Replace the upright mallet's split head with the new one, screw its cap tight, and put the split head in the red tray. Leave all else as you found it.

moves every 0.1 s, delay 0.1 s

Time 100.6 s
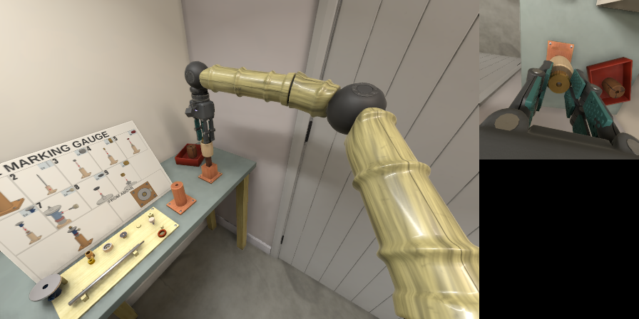C534 R462587409501600499432501573031e564538347

R501499500501551501500
R500499500501552501500
R500499500501552501500
R500500500501551501500
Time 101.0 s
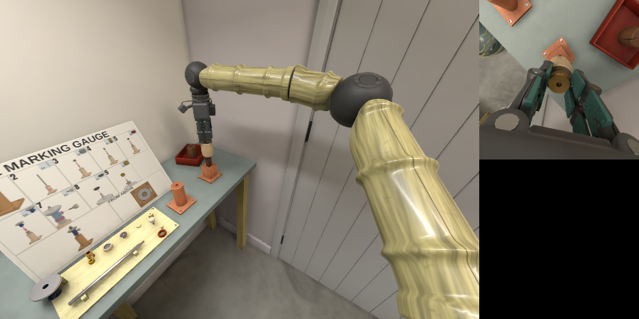C534 R462587409500600499505501600031e563532345

R500500500501551501500
R500500500501551500500
R500500500501551500500
R500500500501551500500
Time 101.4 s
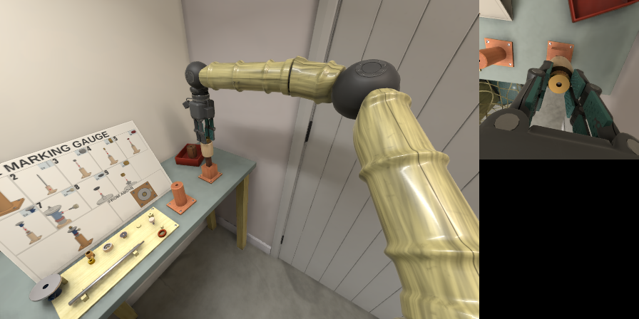C534 R462587409500600499574501568031e562526342

R500500500501551500500
R500500500501552500500
R500500500501552500500
R500500500500551500500
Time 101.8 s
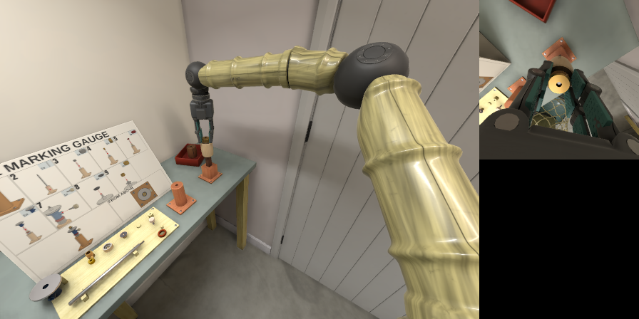C534 R462587409499600500599501486031e558518338

R500500500500551500500
R500500500500551499500
R500500500500551499500
R500500500500551500500
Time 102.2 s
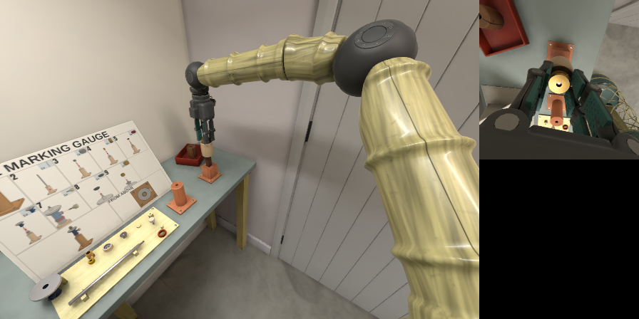C534 R462587409499600500568500426031e555512334

R500500500500551500500e482481485
R500500500500551499500
R500500500500549499500
R500500500500545500500
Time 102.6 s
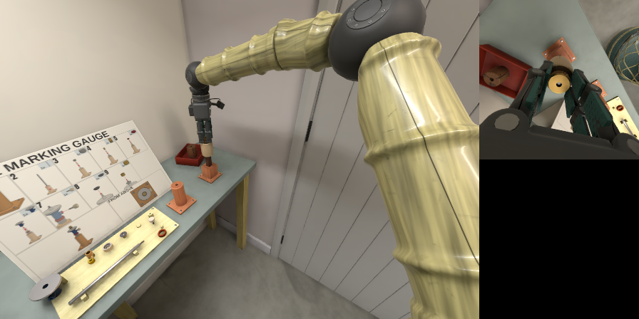C534 R462587410500600500497500400031e548505328

R501500500500533500500
R500500499500521499500
R500500500500510499500
R500500500500503500500
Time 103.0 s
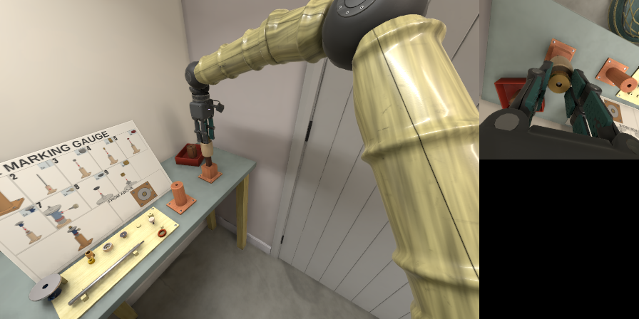C534 R462587409500600500454500411031e543500324

hold
hold
R500500500500500499519
hold
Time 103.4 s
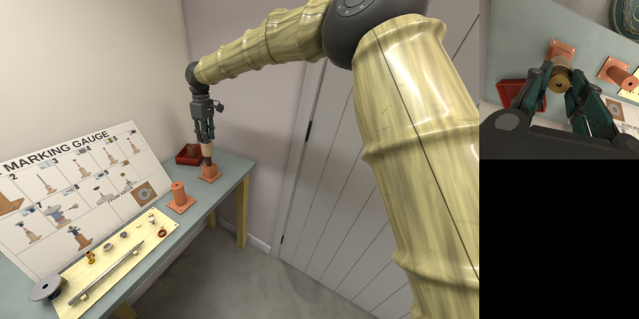C534 R462587410500600500453500412035e542500324

hold
hold
R500499499500498500500
R500500499500493500500
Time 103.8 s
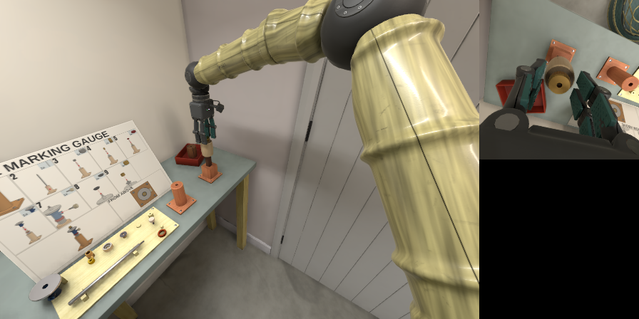C534 R462587410500600500453500412050e542500324

R500500500500485500500
R500500500500472500500
R500500500500460500500
R500500500500453500500
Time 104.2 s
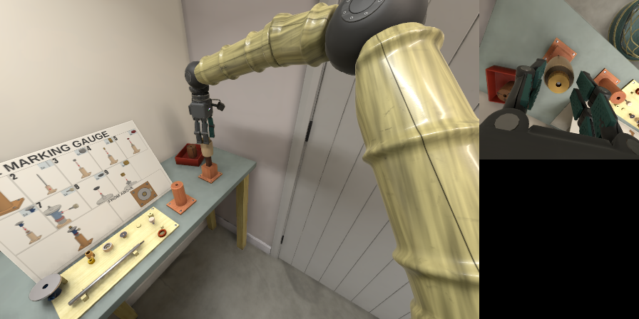C534 R462587409500600500484500401050e545502326

R500500500500450500500
R500500500500449500500
R500500500500449500500
R500500500500449499500
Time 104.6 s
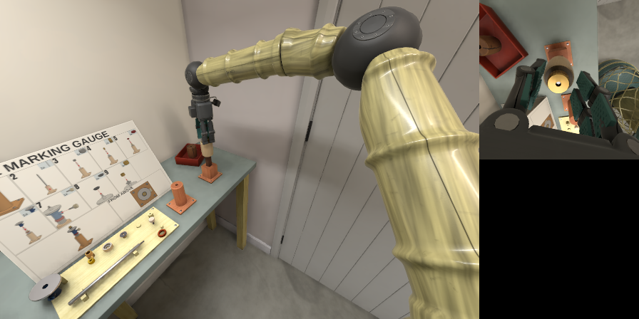C534 R462587409500600500557500418050e553509332

R499500500500449499500
R499500500500449500500
R500500500500449500500
R500501499500449500500
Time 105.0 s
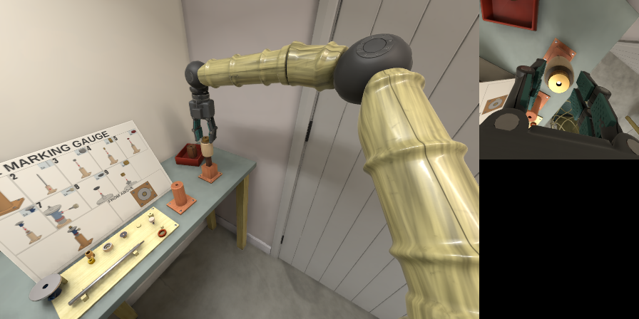C534 R462587410500600500598500482050e558517337

R500500499500449500500
R500500500500449499500
R500500500500448499500
R499500500500448500500
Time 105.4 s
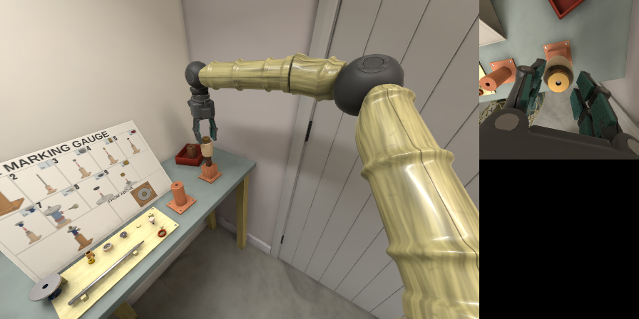C534 R462587409500600500582500557050e561524341

R499500500500449500500
R500500500500449499500
R500500500500449499500
R500500500500449500500
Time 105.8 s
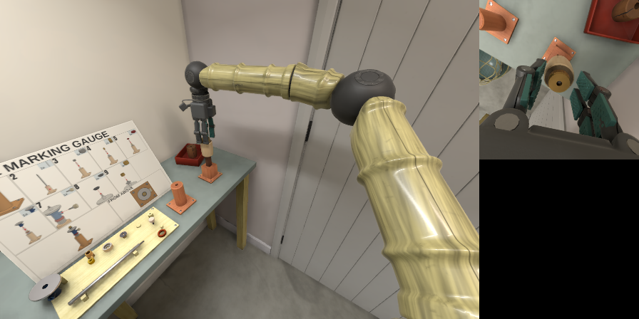C534 R462587409500600500517500598050e563531344

R500500500500449500500
R500500500500449499500
R499501499500449499500
R499500499500449500500
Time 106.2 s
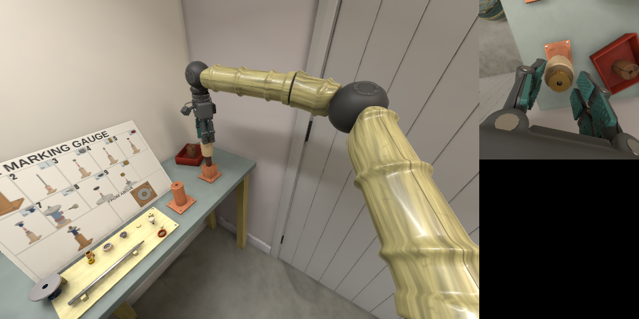C534 R462587410500600500443500582050e565537347

R500500500500449500500
R500500500501449499500
R499500500500449499500
R499500500500448499500
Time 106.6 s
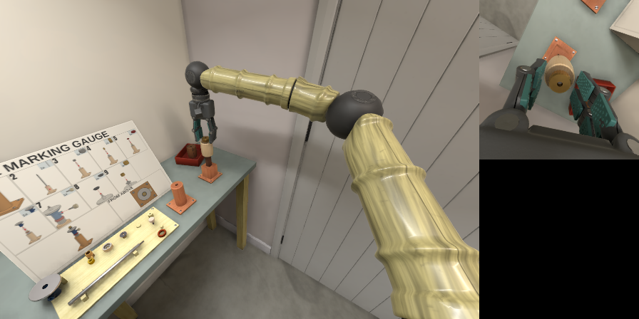C534 R462587409500600500402500518050e566542349

R500500500500449500500
R500500499500451500500
R500500499500455499500
R500500500500467499500
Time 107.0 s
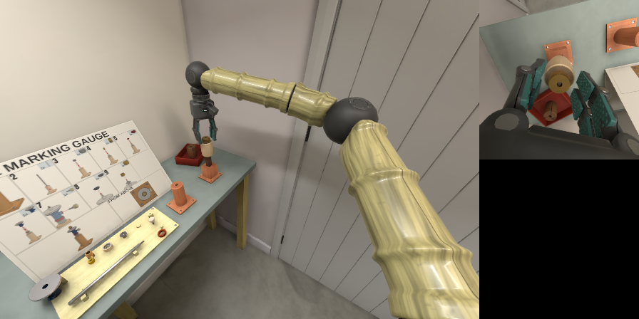C534 R462587409500600500417500445050e566546350

R500500500500480500500
R500500500500490500500
hold
hold
